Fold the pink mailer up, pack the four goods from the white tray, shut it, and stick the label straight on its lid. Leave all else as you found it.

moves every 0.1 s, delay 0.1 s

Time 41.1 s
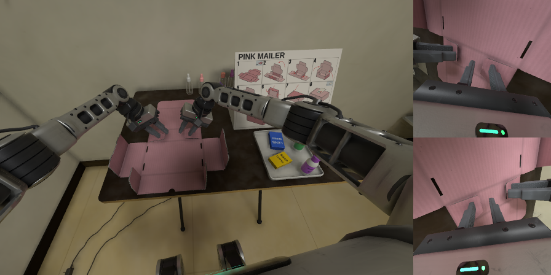C550 R479624358450587496414450492032e557563311 L458624356549587505414550493032e422560285 E488550

R522469502501500489504 L478469498498501511504
R530457503502500486500 L470457497499500514500
R531461502502498485540 L471461494499500515500
R521477503503488489540 L492475484498500515500
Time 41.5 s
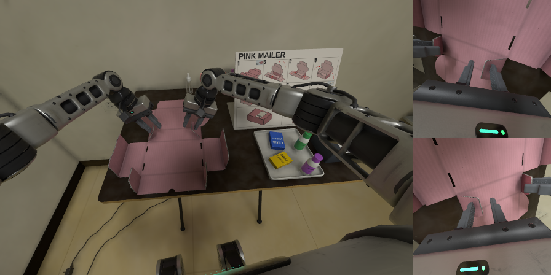C550 R487613358463593497407463492036e562555313 L450613355537593503408537493036e415552284 E488550

R510492502504477493518 L518488471498500513540
R504499501504471495500 L530498464499500512540
R503499502504470496500 L530505464499500512534e497496499
R503499502504471496500 L527517469499500512500
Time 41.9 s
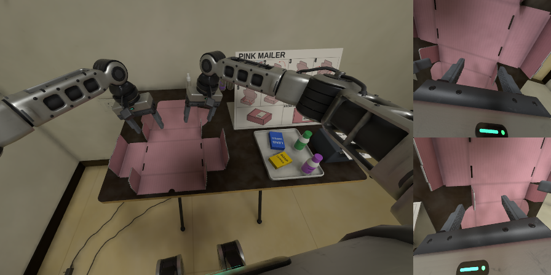C550 R494607359476597495410476463084e561550315 L454606344517598502402517492076e408548281 E488550

R503499502505471496500e490493502 L523529475499500511500
R503500502505471496500 L518539480498500508500
R503499502505471496500 L513539486499500504500
R503500502505470496500 L506526492
